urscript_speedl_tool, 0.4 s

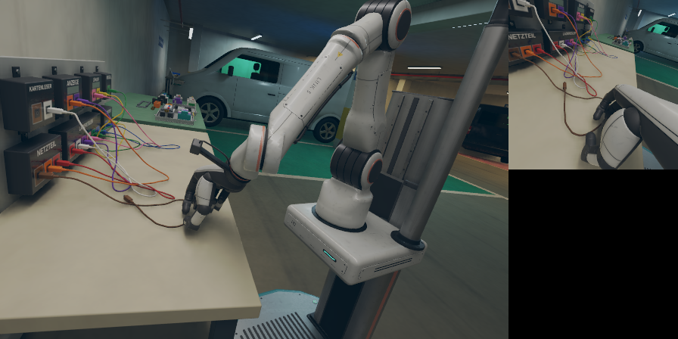R -106 354 585, -33 94 -11, -31 0 95, 17, tips 24 39 155, 24 94 156, 9 62 101, -14 57 93, -30 55 84. Base. Camera 1210, 6 31 95, 98 -18 0

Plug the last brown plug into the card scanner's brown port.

speedl(in_tool([0.003, 0.000, -0.011, 0.00, 0.00, 0.00]), a=5)
rq_move(223)
set_thumb([0.000, 0.000, 0.000])
set_index([0.000, 0.000, 0.000])
set_middle([0.000, 0.000, 0.006])
set_ring([0.000, 0.000, 0.000])
set_little([-0.001, 0.000, 0.002])
set_base([0.000, 0.000, 0.000])
